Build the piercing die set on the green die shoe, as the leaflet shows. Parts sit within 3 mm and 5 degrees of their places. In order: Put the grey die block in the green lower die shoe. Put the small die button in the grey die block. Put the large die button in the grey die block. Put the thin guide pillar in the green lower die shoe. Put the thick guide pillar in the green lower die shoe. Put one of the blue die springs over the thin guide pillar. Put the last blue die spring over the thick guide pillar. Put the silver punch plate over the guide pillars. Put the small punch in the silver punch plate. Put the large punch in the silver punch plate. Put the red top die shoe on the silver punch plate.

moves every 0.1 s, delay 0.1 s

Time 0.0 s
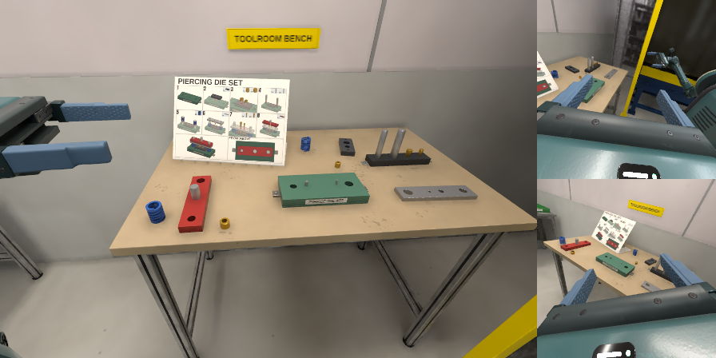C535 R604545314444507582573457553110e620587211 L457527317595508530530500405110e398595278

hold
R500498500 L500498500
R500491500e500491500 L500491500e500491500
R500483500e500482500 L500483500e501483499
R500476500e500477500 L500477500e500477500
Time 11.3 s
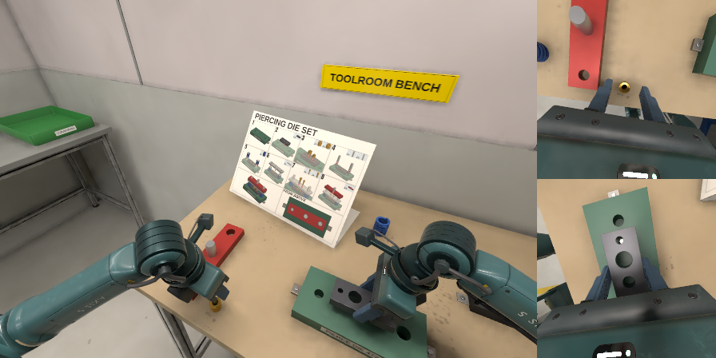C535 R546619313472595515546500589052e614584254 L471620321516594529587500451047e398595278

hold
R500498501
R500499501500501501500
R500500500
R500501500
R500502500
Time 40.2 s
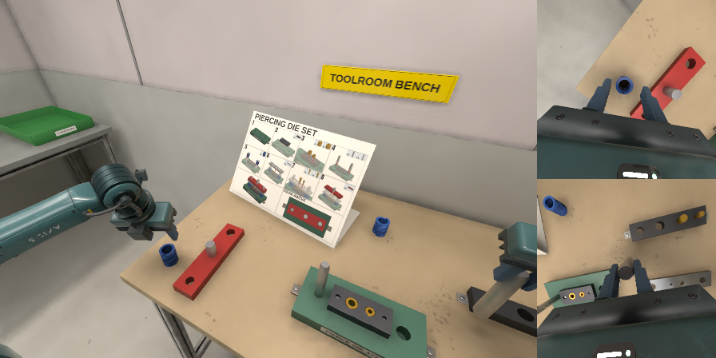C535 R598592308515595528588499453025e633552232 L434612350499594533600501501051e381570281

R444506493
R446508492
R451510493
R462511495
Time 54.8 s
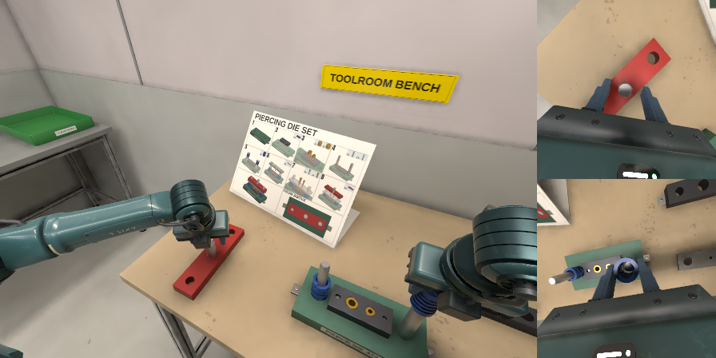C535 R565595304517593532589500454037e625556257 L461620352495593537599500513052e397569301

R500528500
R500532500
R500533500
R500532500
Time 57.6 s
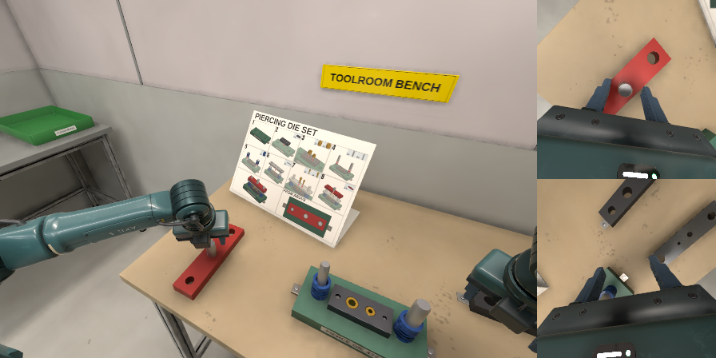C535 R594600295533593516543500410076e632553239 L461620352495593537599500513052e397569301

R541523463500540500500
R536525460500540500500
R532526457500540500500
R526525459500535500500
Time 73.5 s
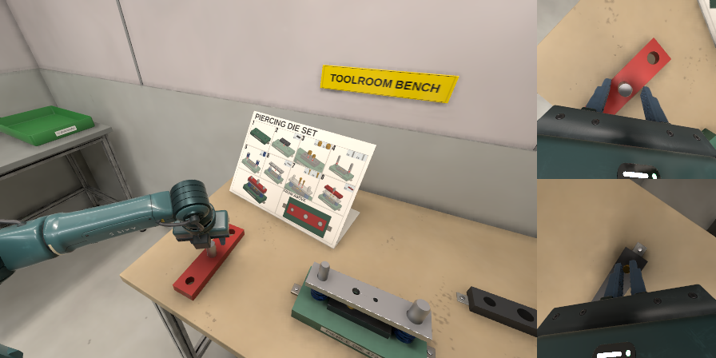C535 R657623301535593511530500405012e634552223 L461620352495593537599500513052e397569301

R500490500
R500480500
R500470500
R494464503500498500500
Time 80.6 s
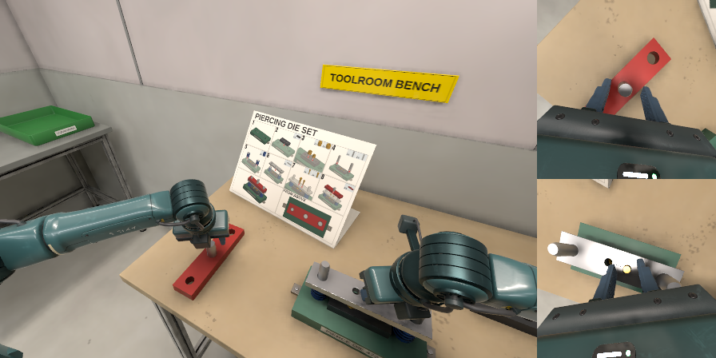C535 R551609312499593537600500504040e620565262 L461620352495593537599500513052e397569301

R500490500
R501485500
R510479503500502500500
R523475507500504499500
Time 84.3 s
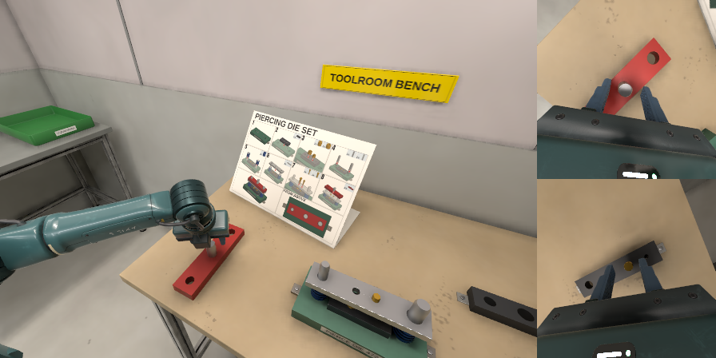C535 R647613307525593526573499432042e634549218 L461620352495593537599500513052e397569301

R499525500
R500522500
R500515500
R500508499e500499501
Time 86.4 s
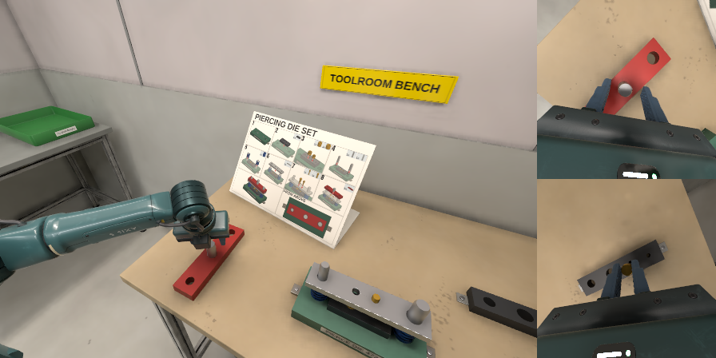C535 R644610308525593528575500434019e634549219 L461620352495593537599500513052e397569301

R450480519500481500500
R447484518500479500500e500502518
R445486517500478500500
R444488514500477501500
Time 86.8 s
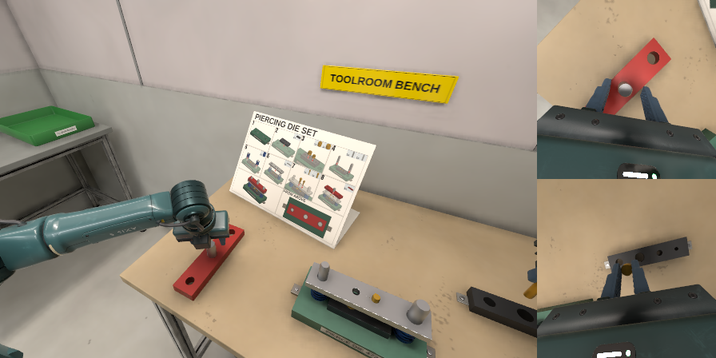C535 R624601316517593533589500455019e634550225 L461620352495593537599500513052e397569301

R444489511500478501500
R443490508500478500500
R442491506500478500500
R442493504500478500500
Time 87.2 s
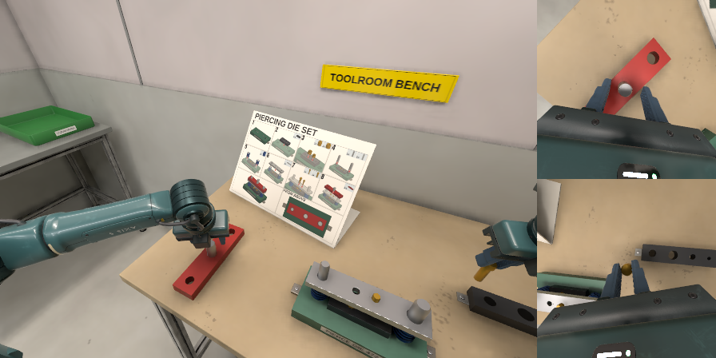C535 R600595321505593537599500486019e633552235 L461620352495593537599500513052e397569301

R442493502500478501500
R442494499500478501500e491503528
R442496496500478500500e489502530
R442498493500478500500e487505530
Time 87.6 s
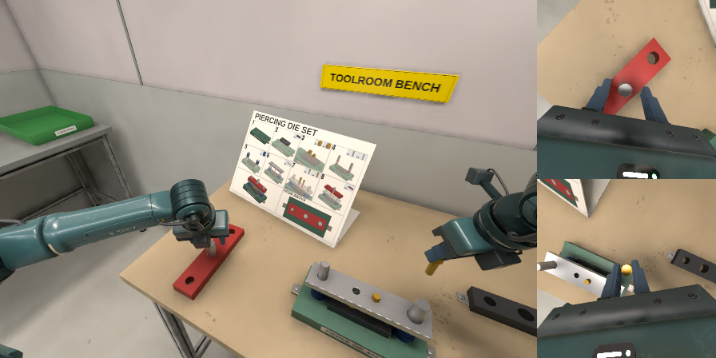C535 R575593322493593536598500519019e629554247 L461620352495593537599500513052e397569301

R443500491500478500500e485507530
R448504490500482501500e482508529
R454508490500487501500e484508525
R469510493500493501500
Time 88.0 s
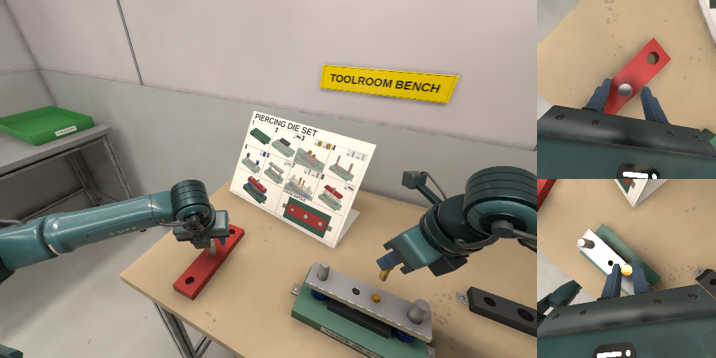C535 R551593318483593533588500548019e623557260 L461620352495593537599500513052e397569301

R485509496500497500500
R495506498500499500500
R498503499
hold
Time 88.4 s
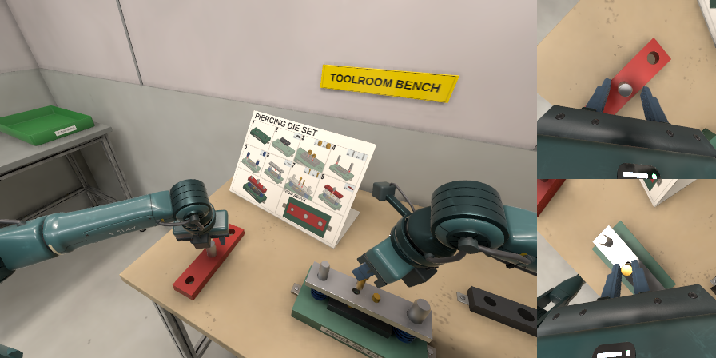C535 R542596316480593531584500554019e619559265 L461620352495593537599500513052e397569301

hold
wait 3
R501500500
hold
hold
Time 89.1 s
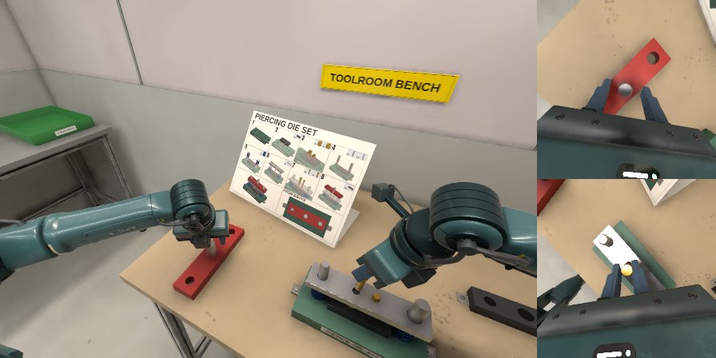C535 R542597316480593531584500554019e619559265 L461620352495593537599500513052e397569301

hold
R500501500
R499503500
R499504501
R499505501
R499505501
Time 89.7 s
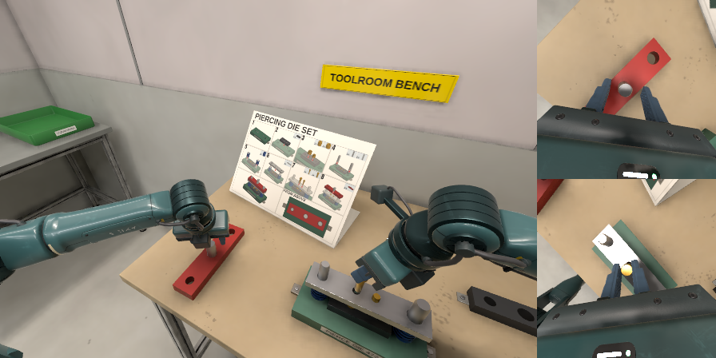C535 R542598316480593531584500554019e619560265 L461620352495593537599500513052e397569301

R500504500
R500503500
R500503500
R500504500
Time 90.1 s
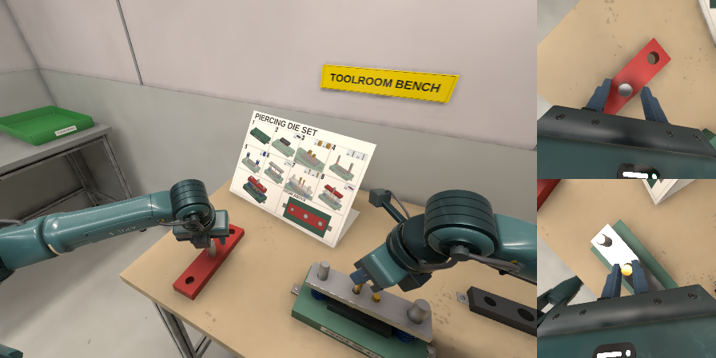C535 R542600316480593531584500554019e619561265 L461620352495593537599500513052e397569301

R500505500
R500505500
R500505500
R500506500
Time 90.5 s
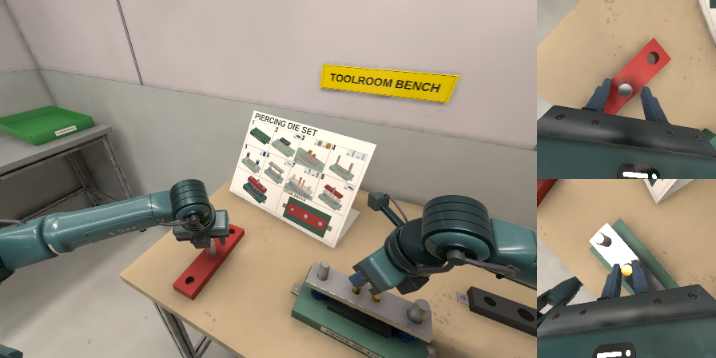C535 R542602316480593531584500554019e619562264 L461620352495593537599500513052e397569301

R500506500
R500506500
R500505500
R500505500
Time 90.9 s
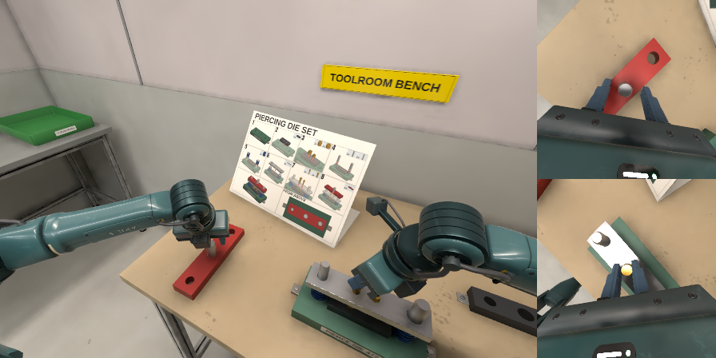C535 R542604316480593531584500554019e619563264 L461620352495593537599500513052e397569301

R500505500
R500506500
R500506500
R500506500
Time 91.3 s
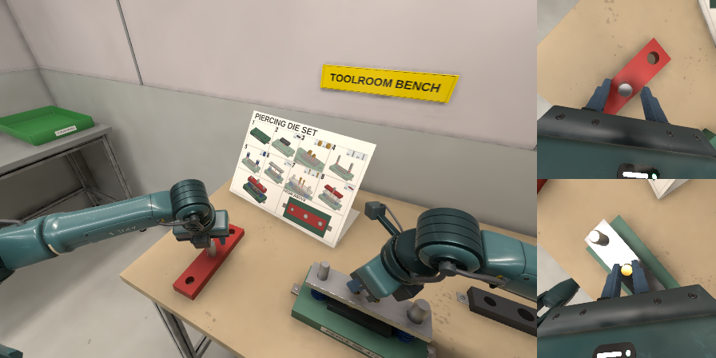C535 R542607316480593531584500554019e619564263 L461620352495593537599500513052e397569301

R500505499
R500505499
R500505500
R500505500
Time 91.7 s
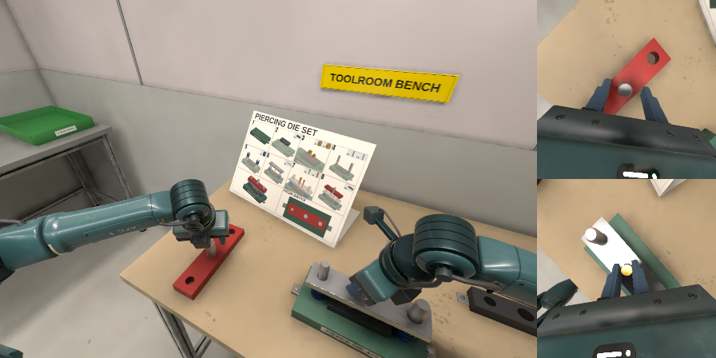C535 R542609316480593531584500554019e619565263 L461620352495593537599500513052e397569301

hold
R500502500
hold
hold
R500501500499500500515 L500503500500500500495
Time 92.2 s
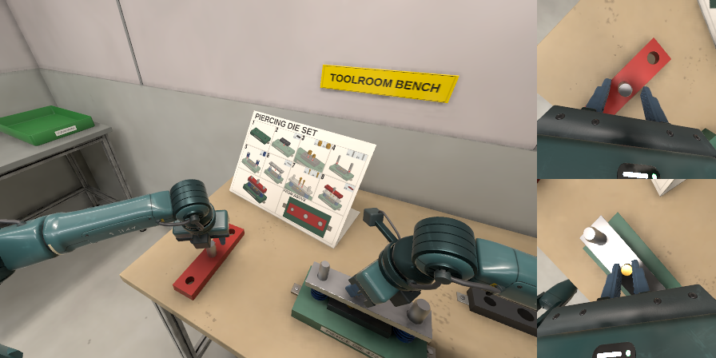C535 R542610316480593532584500554019e619566263 L461620352495593537599500513052e397569301

L500507500
R500499501 L500513500
R500498501 L499516500
R500497500 L500514501501500500500
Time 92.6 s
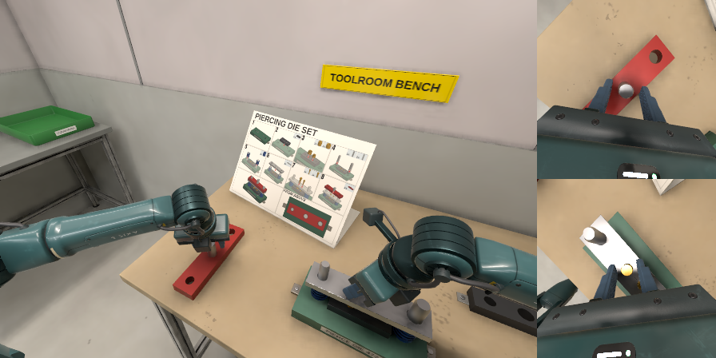C535 R542610316480593531584501554034e619566263 L461624352495593537599500513047e397570300

R500497500 L500510500
R500498500
L500501500
hold
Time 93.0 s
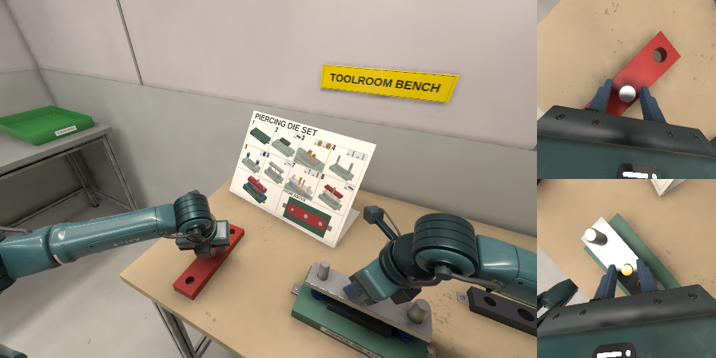C535 R542609316480593531584501554034e619565263 L461627352495593537599500513047e397572300

hold
L500500500500500500460
L500500500500500500460
L500500500500500500460
L500500500500500500464
hold
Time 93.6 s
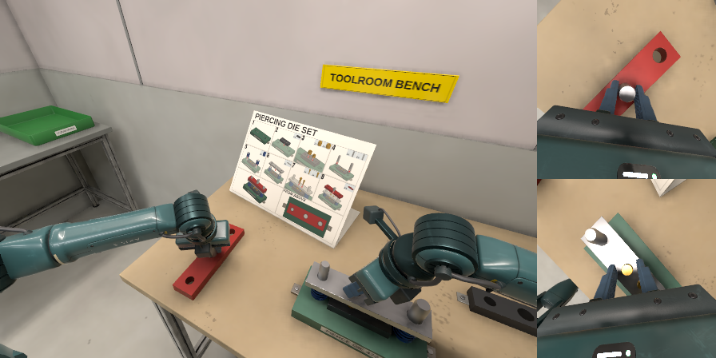C535 R542609316480593531584501554034e619565263 L461627352495593538599500513024e397572300

hold
R500498500 L500498500
R500495500 L500494500
R500490500 L503486500500501500500
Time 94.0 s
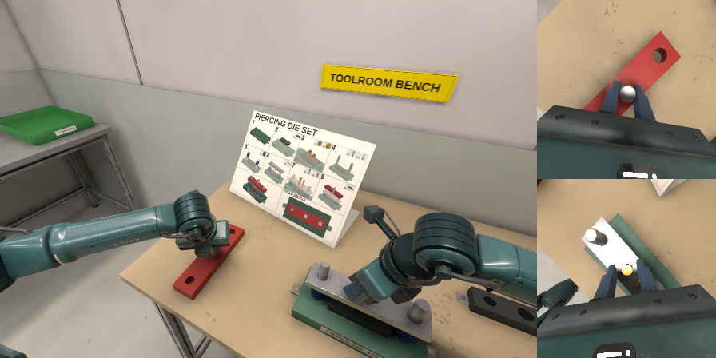C535 R542608316480593531584501554034e619565263 L461627352495593537599500513024e397572299

R500486499 L508474500500503500500
R510483501501501500500 L519464500501508500500
R527481504500504500500 L530459498501515500500
R543483507500507499500 L539460496501521500500
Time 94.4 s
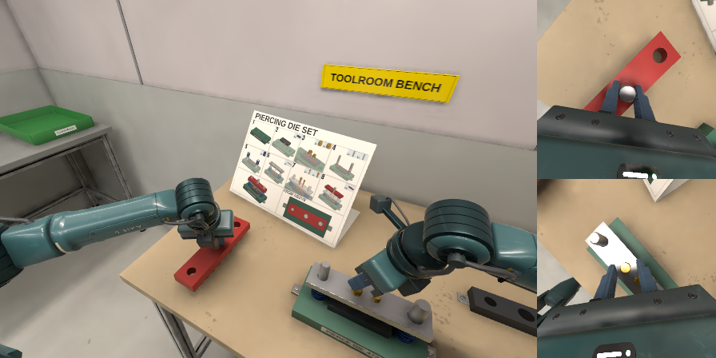C535 R545602317480593532585500553034e620563263 L466617352498593537600500505024e399570302

R552486509500509499500 L544463494501524500500
R556489510499511500500 L546468492500525500500
R557491510499512500500 L547470490500525499500
R557492510500512499500e512487474 L547473487500525499500
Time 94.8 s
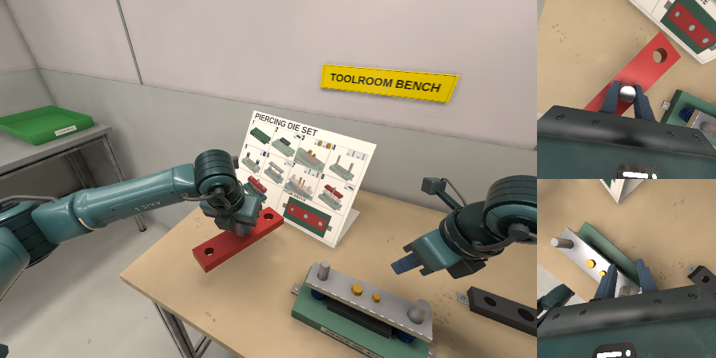C535 R567597321485593533592501540034e627557252 L485603350511593535595500470024e408566310

R557493510500512499500 L547474485501525500500
R557493510500512500500 L547476482501525500500
R557494510499512500500 L547477480500524499500
R555495509499511499500 L546478477500525499500
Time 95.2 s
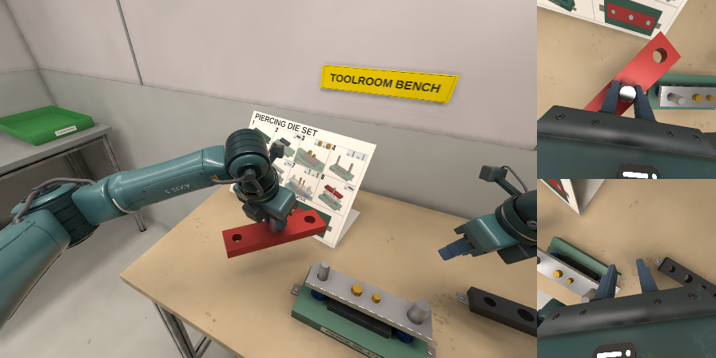C535 R591594325491593534597500523034e631553242 L505594343523593529578500437024e420563317

R551495509500510499500 L545480475501525500500
R541496507500507499500 L545483472501525500500
R528497504 L544485470500524499500
R515498502 L542488467500524499500
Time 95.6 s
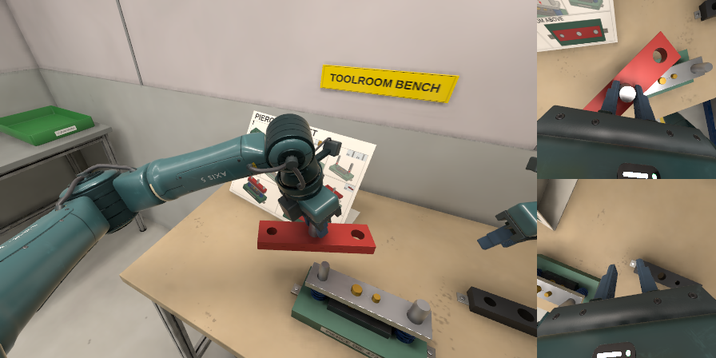C535 R611592329496594534599500511034e632551238 L525587333531593518549501413024e435560321

R506499501 L541491465500525499500
R501500500500501500500 L537498465500522499500
L531507469500516500500
L521512478500509500500
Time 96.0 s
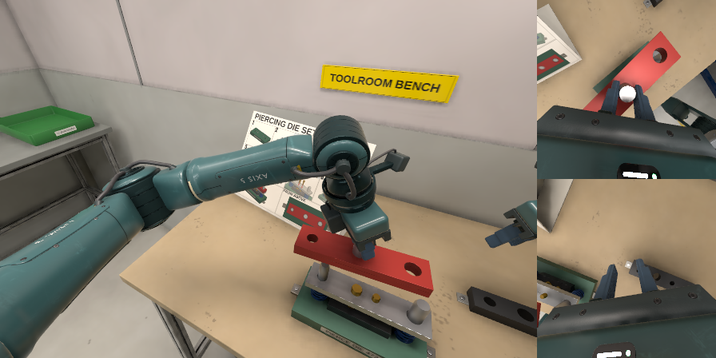C535 R613592329496594534599500510034e632551238 L542586319536593507518500402024e450558322

L510511489500504499500
L502507496
L499503499
hold
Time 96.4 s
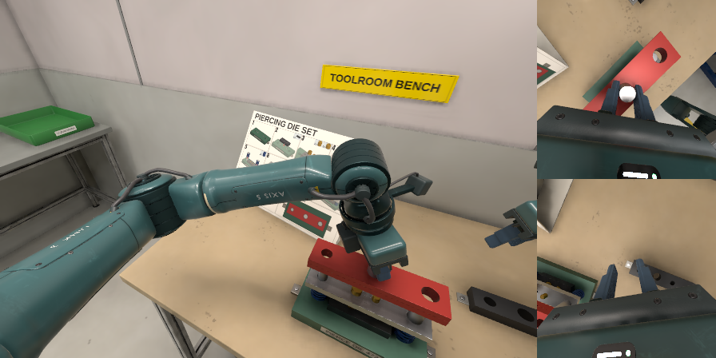C535 R613592329497594534599500510034e632551238 L546591314537593504512500401024e456561321

hold
hold
L500498500
L500499500501500500500
L501500500
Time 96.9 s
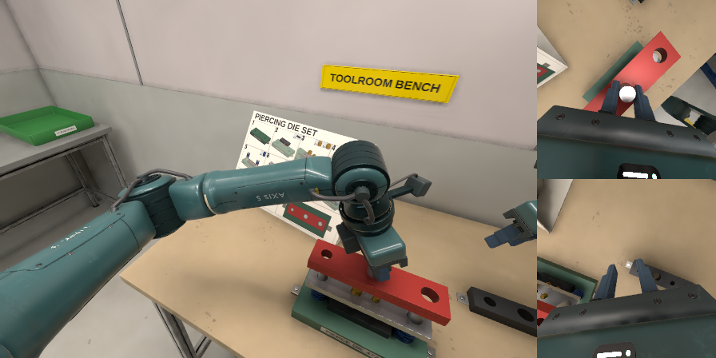C535 R613592329497594534599500510034e632551238 L546592315537593505512500401024e456561321

L500500499
L500501499
L499502500
L499503500
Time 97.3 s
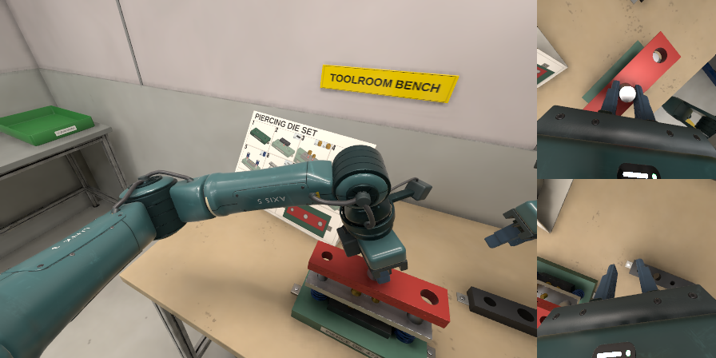C535 R613592329497594534599500510034e632551238 L547593315537593505512501401024e456562321

L499503500
L500503499
L500502500
L500502500
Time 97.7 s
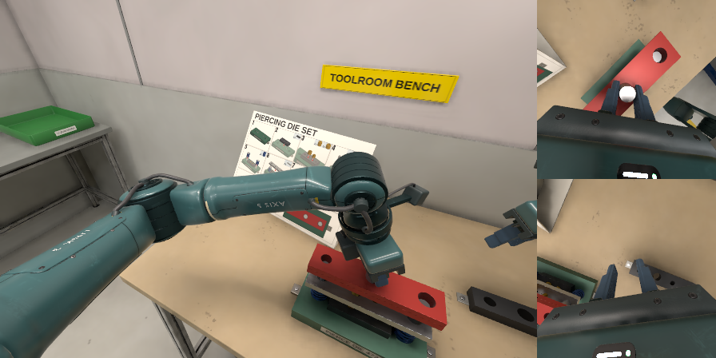C535 R613592329497594534599500510034e632551238 L546596315536593505512501401024e455563320

L499503500
L499503499
L499503499
L500502500
